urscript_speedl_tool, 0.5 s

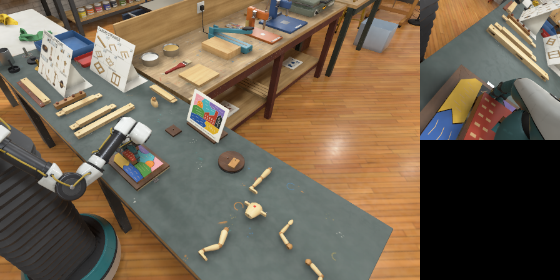R -365 948 851, 0 100 1, -73 -1 68, 78, tips 15 2 125, 23 95 126, 6 95 125, -10 43 56, -22 42 51. Base. Camera 1887, 0 71 71, 100 0 0

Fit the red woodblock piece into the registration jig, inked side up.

speedl(in_tool([0.003, 0.000, 0.019, 0.00, -0.04, -0.02]), a=5)
rq_move(87)
set_thumb([0.000, 0.000, 0.000])
set_index([0.000, 0.000, 0.000])
set_middle([0.000, 0.000, 0.000])
set_ring([0.000, 0.000, 0.000])
set_little([0.000, 0.000, 0.000])
set_base([0.000, 0.000, 0.000])
